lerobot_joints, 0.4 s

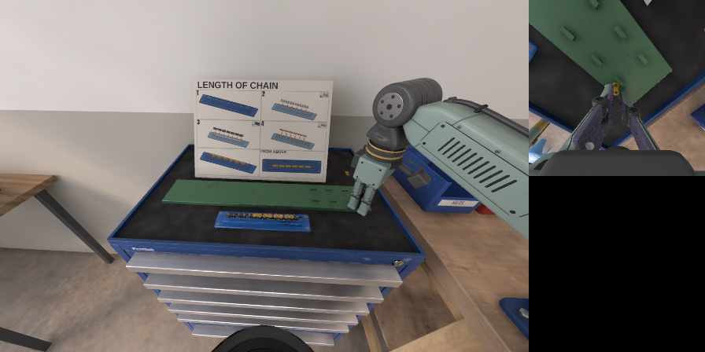R joints 97 108 -63 111 114 -106 -18, 550 -251 30, 4 -5 -100, 63 -77 6, 10. Torso joints 571. Base. Head -1 37. Camera 243 -2 354, 80 -2 -60, -2 -100 0
{"j1.pos": 97.2, "j2.pos": 107.8, "j3.pos": -63.0, "j4.pos": 111.1, "j5.pos": 113.9, "j6.pos": -106.1, "j7.pos": -17.8, "grip.pos": 8, "t1.pos": 570.8, "forward.pos": 0.0, "left.pos": 0.0, "turn_left.pos": 0.0, "pan.pos": -1.2, "tilt.pos": 37.1}

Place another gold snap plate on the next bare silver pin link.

{"j1.pos": 97.4, "j2.pos": 107.5, "j3.pos": -63.1, "j4.pos": 111.9, "j5.pos": 113.1, "j6.pos": -105.6, "j7.pos": -17.6, "grip.pos": 8, "t1.pos": 570.8, "forward.pos": 0.0, "left.pos": 0.2, "turn_left.pos": 0.0, "pan.pos": -1.2, "tilt.pos": 37.1}
